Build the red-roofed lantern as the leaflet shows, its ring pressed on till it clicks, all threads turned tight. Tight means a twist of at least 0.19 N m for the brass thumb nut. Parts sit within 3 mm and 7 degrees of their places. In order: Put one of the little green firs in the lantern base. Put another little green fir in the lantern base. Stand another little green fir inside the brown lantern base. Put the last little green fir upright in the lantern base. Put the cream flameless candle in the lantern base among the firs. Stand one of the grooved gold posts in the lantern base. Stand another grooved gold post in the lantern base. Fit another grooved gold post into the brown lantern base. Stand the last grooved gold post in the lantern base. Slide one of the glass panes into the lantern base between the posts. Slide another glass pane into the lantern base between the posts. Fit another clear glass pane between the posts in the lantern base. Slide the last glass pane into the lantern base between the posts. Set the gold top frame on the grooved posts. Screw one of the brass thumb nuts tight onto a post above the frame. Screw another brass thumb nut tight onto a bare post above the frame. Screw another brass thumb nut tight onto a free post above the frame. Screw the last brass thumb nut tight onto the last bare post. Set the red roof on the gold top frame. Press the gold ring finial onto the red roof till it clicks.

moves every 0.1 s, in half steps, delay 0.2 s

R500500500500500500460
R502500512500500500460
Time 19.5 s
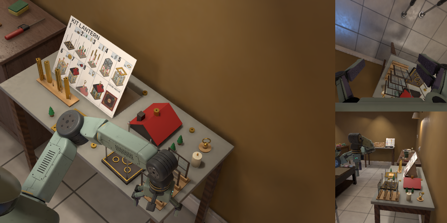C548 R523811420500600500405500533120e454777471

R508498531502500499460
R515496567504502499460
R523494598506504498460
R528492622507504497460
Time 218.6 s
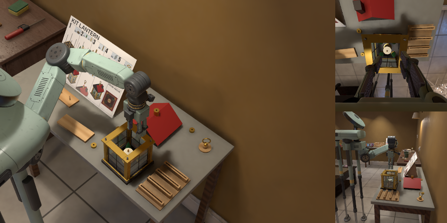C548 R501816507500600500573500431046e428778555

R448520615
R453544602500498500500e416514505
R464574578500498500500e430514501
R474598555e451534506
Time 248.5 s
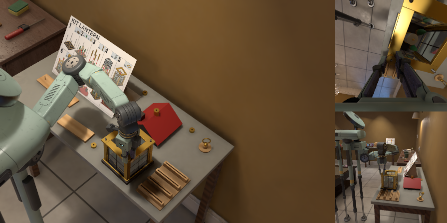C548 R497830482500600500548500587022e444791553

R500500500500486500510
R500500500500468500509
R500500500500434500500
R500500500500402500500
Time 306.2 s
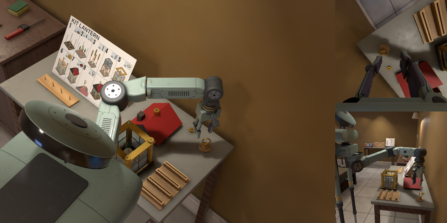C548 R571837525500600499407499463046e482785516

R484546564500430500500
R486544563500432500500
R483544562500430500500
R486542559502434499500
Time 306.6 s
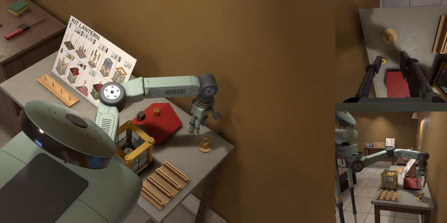C548 R568847538500600499436499423046e480788517

R489538549502446499500
R492532535503462501500
R495530521500476500500
R497530508500490500500
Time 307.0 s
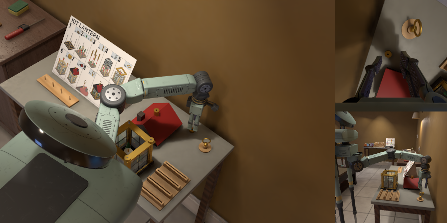C548 R566855549500600500474500404046e480792518

R499518503
R500506500
hold
hold
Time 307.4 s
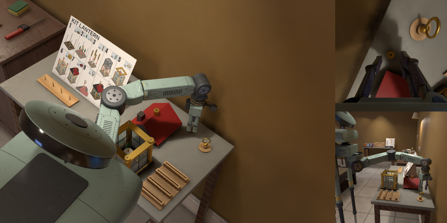C548 R565860551500600500481500402046e481795518

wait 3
R502512499500500500488
R503524501
R503534501
R500534500
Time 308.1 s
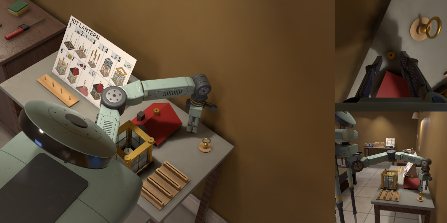C548 R565861551500600500481500402043e481795518

R500530500
R500520500
R500510500
hold
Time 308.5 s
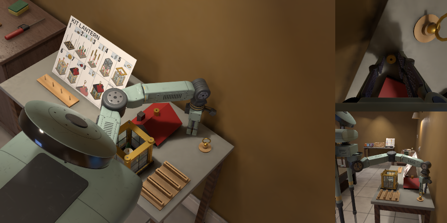C548 R565867551500600500481500402034e481798519

hold
R500500500501500502485
hold
hold
hold
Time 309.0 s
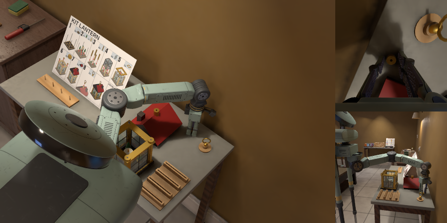C548 R565868551500600500481500402033e481799519

hold
hold
R500500500500500500496
hold
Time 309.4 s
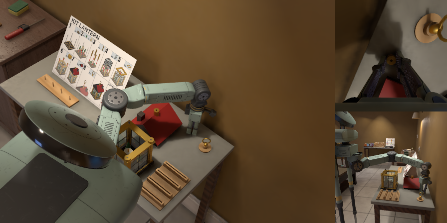C548 R565868551499600500481500402023e482799519

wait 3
R499482498500498500500
R496464495500494500500
R483450483500478500500
R469448469499462498500
R456440457499444498500
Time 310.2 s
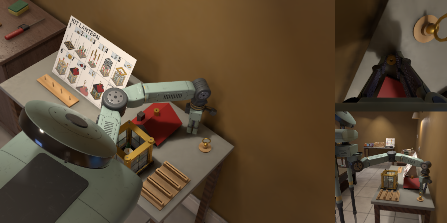C548 R565865551499600500482500402023e481797518

R447436452500434500500
R443432447498430501500
R442432443498428501500
R442430443498428501500e436460478
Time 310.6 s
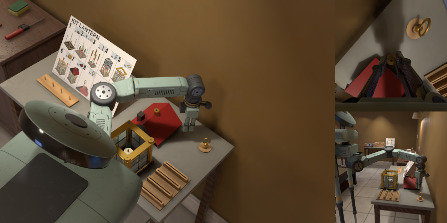C548 R557853543500600501518501402023e470788517

R442432443498428501500e438472479
R440432446496426501500e438484479
R440434446498426501500e442484477
R440440450498428501500e444474470
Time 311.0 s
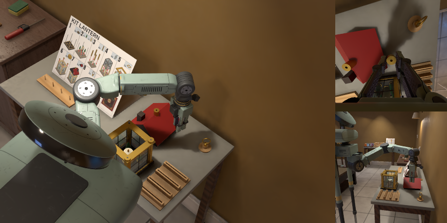C548 R545839531500600501563500422023e456779512

R439448453498428501500e441478469
R434456457498428501500e438488468
R434464461498428501500e439486464
R431470466498428501500e438478455
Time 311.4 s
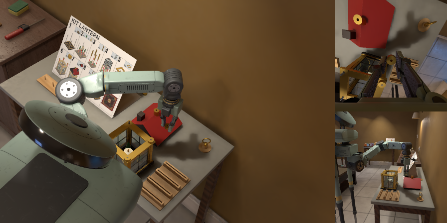C548 R533827521500600501593500464023e444775506

R430476469498428501500e438498462
R430484474498428501500e437504460
R427490477498428501500
R424494480498428501500
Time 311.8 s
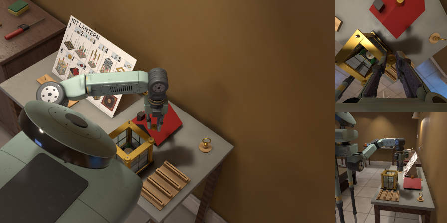C548 R518820514500600501599500514023e430772498

R424498480498428501500e435502442
R423504483498428501500e437522449
R423506485498430501500e441516441
R421506485500428500500
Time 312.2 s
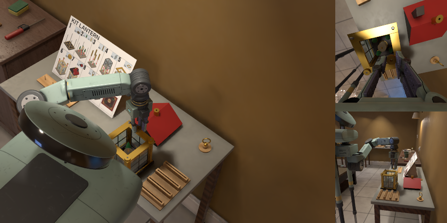C548 R503819509500600500579500561023e417771486

R423504485500430500500
R426506486500432500500e454498419
R430506486498438501500e461510432
R443508490498448501500e470510445
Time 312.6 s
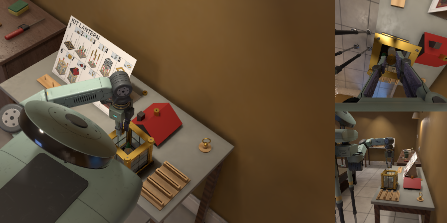C548 R487820506501600500540499592023e404773471

R458510492499460503500e479502457
R477516496501478502500
R490522497
R497516499500498500500
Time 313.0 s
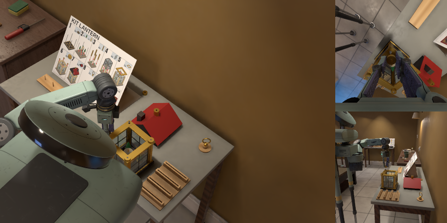C548 R475822504501600500503500600023e398774459

hold
hold
hold
hold
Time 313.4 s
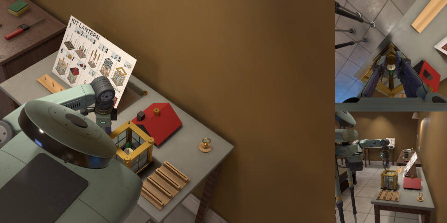C548 R474825504500600500499500600023e397775458

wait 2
R500502500
R502506499
R502508499
R500510500
R500510500
R500510500
